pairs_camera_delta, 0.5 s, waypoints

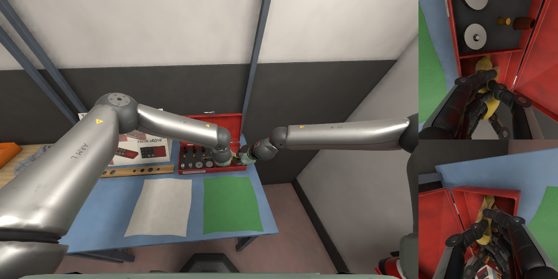R 156 94 739, -21 24 95, 7 97 -23, 1, tips 0 -9 145, 23 -1 145, 0 10 148, -23 1 146. L 73 96 736, 13 21 97, -7 -97 22, 0, tips 0 8 144, 23 6 144, 0 -9 148, -23 4 144. Base. Head 0 45. Camera 672, 0 -70 -71

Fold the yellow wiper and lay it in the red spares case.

R: position x=+0 y=+6 z=+2 grip=-1 thumb thumb_x=+0 thumb_y=+11 thumb_z=-5 index index_x=+0 index_y=+0 index_z=+0 middle middle_x=+0 middle_y=-11 middle_z=-4 ring ring_x=+0 ring_y=-5 ring_z=-2 | L: position x=+0 y=+6 z=+2 thumb thumb_x=+0 thumb_y=-9 thumb_z=-4 index index_x=+0 index_y=+0 index_z=+0 middle middle_x=+0 middle_y=+10 middle_z=-4 ring ring_x=+0 ring_y=+0 ring_z=+0 | base forward=+0 left=+0 turn_left=+0.0
